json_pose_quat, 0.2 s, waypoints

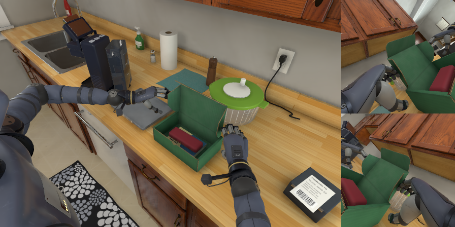R 642 -126 117, 52 56 -64, 45 46 76, 65, tips 15 6 124, 21 86 125, 4 87 125, -12 88 122, -28 90 109. L 619 173 116, 59 -48 -65, -52 39 -76, 66, tips 15 -6 124, 22 -86 125, 4 -87 125, -13 -87 122, -27 -89 109. Base. Camera 175 -376 685, 49 57 -66, 75 -66 -1
{"right": {"position": [0.642, -0.126, 0.117], "rotation": [0.149, 0.339, 0.841, 0.395], "gripper": 0.065, "thumb": [0.015, 0.006, 0.124], "index": [0.021, 0.086, 0.125], "middle": [0.004, 0.087, 0.125], "ring": [-0.012, 0.088, 0.122], "little": [-0.028, 0.090, 0.109]}, "left": {"position": [0.619, 0.173, 0.116], "rotation": [0.176, -0.400, 0.814, -0.382], "gripper": 0.066, "thumb": [0.015, -0.006, 0.124], "index": [0.022, -0.086, 0.125], "middle": [0.004, -0.087, 0.125], "ring": [-0.013, -0.087, 0.122], "little": [-0.027, -0.089, 0.109]}, "base": [0.000, 0.000, 0.000]}

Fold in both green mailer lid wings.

{"right": {"position": [0.636, -0.108, 0.119], "rotation": [0.119, 0.316, 0.851, 0.402], "gripper": 0.067, "index": [0.023, 0.089, 0.126]}, "left": {"position": [0.616, 0.155, 0.119], "rotation": [0.152, -0.380, 0.825, -0.391], "gripper": 0.067, "thumb": [0.015, -0.007, 0.124], "index": [0.022, -0.088, 0.125], "middle": [0.004, -0.088, 0.125], "ring": [-0.013, -0.088, 0.122]}}
